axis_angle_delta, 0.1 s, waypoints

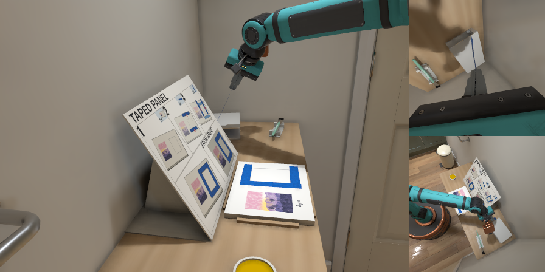R 827 31 208, 63 -10 -77, 65 62 44, 0. Camera 94 714 409, 75 -56 -36, -61 -79 -6

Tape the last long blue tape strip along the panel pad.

position: -7.8 3.6 -0.9; rotation: 0.20 0.10 0.97 2.7; gripper: 0.0
